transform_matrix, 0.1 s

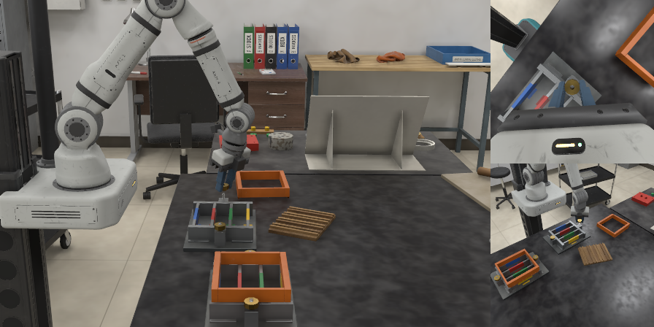R 436 114 97, -21 20 -96, 68 74 1, 27. Base. Camera 543 -1612 719, -3 95 -31, 100 3 1
matrix: -0.706 0.675 -0.213 0.436 0.644 0.738 0.202 0.114 0.294 0.005 -0.956 0.097; gripper: 0.027
base: 0.000 0.000 0.000

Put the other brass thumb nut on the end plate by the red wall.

matrix: -0.705 0.675 -0.216 0.436 0.645 0.738 0.199 0.114 0.294 0.001 -0.956 0.097; gripper: 0.000
